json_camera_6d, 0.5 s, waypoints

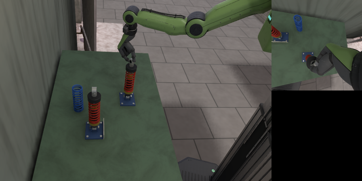R -21 -153 1146, 43 83 37, -76 11 64, 11, tips 23 28 124, 15 62 125, 6 45 63, -10 43 57. Base. Camera 916, 11 -74 -66
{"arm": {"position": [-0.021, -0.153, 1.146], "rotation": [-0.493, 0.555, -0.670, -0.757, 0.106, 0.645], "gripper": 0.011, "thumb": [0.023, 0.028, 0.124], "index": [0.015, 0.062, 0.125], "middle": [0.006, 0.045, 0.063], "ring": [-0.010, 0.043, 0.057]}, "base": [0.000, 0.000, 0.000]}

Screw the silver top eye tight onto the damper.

{"arm": {"position": [-0.018, -0.151, 1.146], "rotation": [-0.670, 0.462, -0.581, -0.647, 0.022, 0.762], "gripper": 0.000, "thumb": [0.019, 0.060, 0.111], "index": [0.021, 0.031, 0.111], "middle": [0.006, 0.045, 0.064], "ring": [-0.010, 0.043, 0.056]}, "base": [0.000, 0.000, 0.001]}
